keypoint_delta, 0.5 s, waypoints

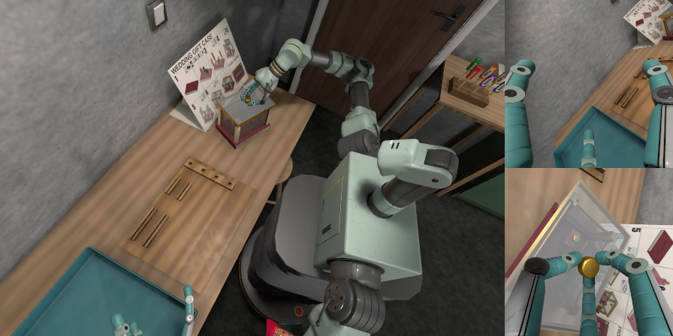R 76 744 738, -57 80 -20, -67 -30 68, 22, tips 0 -19 146, 16 9 146, -17 10 146. L -130 606 -3, -49 7 87, 87 10 48, 142, tips 0 82 147, 71 -41 147, -71 -41 147. Camera 928, 11 86 49, 99 -13 0

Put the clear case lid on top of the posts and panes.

R498510502492495503511505482t500510495i486493493m515492492 L500500500
